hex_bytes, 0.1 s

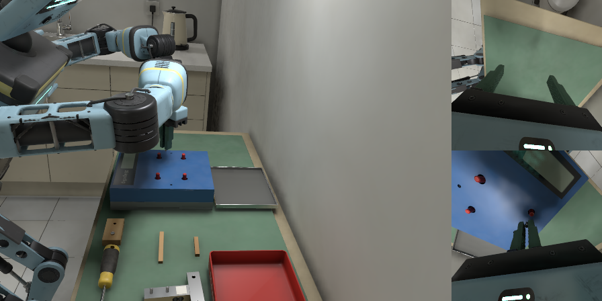R -127 468 978, 0 100 1, -81 -1 58, 8. L -182 453 1231, 1 100 0, 99 -1 13, 90. Base. Camera 1393, 4 43 90, 100 -9 0

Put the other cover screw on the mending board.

90C7877FA7FB7FF8E9FFF8008008008008008002ED800800800
